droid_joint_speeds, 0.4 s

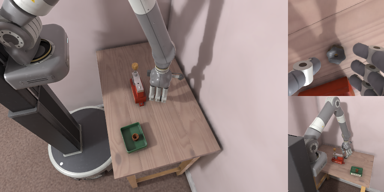R joints 12 46 -3 111 -2 26 91, 543 -119 68, 0 0 -100, -44 -90 0, 50, tips 0 -38 175, 30 35 178, 0 35 178, -30 35 178. Torso joints 867. Camera 342 -594 798, 14 54 -83, 97 -25 0

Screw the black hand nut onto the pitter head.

[0.01, 0.18, 0.01, -0.07, 0.05, -0.13, 0.01, 0.73, 0.000, 0.019, 0.003, 0.000, -0.019, 0.000, 0.000, -0.019, 0.000, 0.000, -0.020, 0.000, 0.000]
